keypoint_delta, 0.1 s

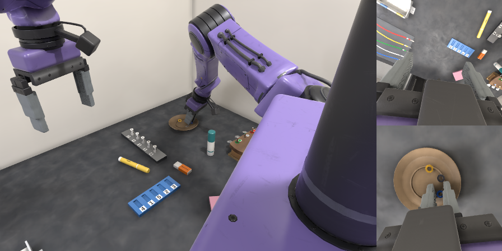R 6 539 865, -30 93 22, 58 0 81, 17. L -231 227 396, 0 100 0, 48 0 88, 94. Base. Camera 560, 0 55 84, 100 0 0

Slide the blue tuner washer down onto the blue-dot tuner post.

R500500500 L500500500
